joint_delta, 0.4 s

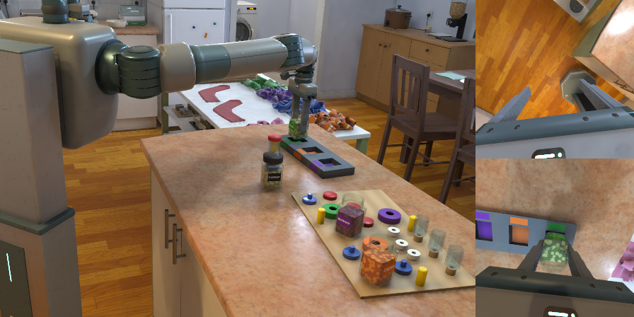R joints 96 38 -113 52 -74 78 -126, 762 -446 81, 0 0 -100, 68 73 0, 57. L joints -27 130 40 123 123 -76 52, 458 312 305, 0 0 -100, 0 -100 0, 128. Torso joints 766. Base. Camera -928 -935 668, 85 36 -39, 41 -91 5

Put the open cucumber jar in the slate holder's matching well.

R474498502494495478497490 B500500500
